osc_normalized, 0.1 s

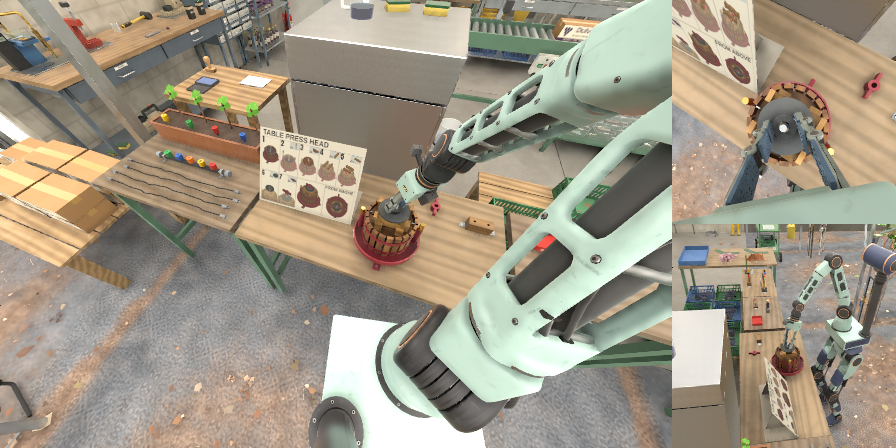R 454 19 1002, 28 18 -94, 54 -84 0, 38. Base. Camera -9 145 1540, 56 8 -82, 14 -99 0

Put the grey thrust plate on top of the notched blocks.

[-0.005, -0.001, -0.006, 0.000, 0.000, 0.000, 0.13, 0.000, 0.000, 0.000]
